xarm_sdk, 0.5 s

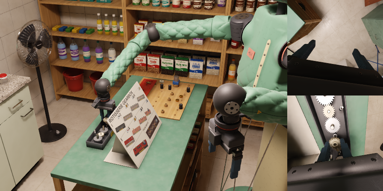R 856 -342 91, 0 0 -100, 80 -60 0, 30. L 695 582 485, 0 0 -100, 0 100 0, 110. Base. Camera 1137 1200 1135, -27 -82 -50, -94 33 -3
right.set_servo_cartesian([856.1, -342.5, 91.0, 180.0, 0.1, 52.8])
right.set_gripper_position(231)
left.set_servo_cartesian([694.7, 581.8, 485.3, -180.0, -0.1, -180.0])
left.set_gripper_position(850)
base.move(0.0, 0.0, 0.0)

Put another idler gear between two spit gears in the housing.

right.set_servo_cartesian([856.9, -342.7, 70.9, 179.9, 0.0, 52.8])
right.set_gripper_position(0)
left.set_servo_cartesian([693.6, 581.5, 486.1, -180.0, -0.2, -180.0])
